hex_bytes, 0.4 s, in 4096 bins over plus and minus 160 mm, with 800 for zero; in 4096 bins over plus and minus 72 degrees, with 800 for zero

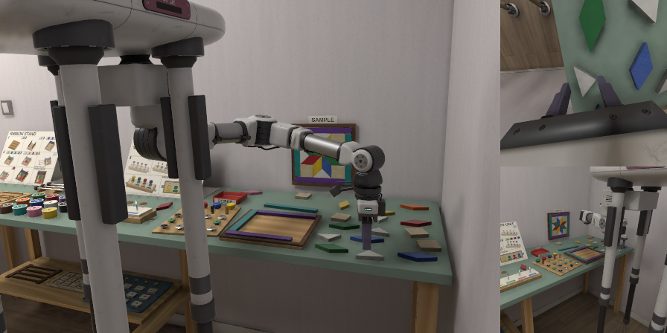R 293 430 994, -1 100 -1, 23 1 97, 49. Base. Camera 479, -1 21 98, 100 4 0

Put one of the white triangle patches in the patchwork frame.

7978428EE8008008008CD800800800
